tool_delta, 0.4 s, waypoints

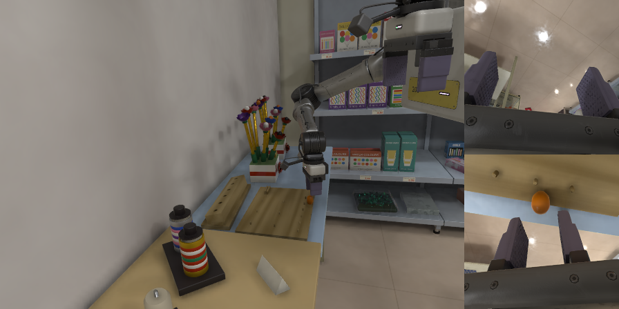R 249 458 953, 0 100 0, -4 0 100, 38. L 298 59 507, 0 100 0, -1 0 100, 94. Base. Camera 525, -3 30 95, 100 9 0

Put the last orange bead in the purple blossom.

R513502524 B500500500
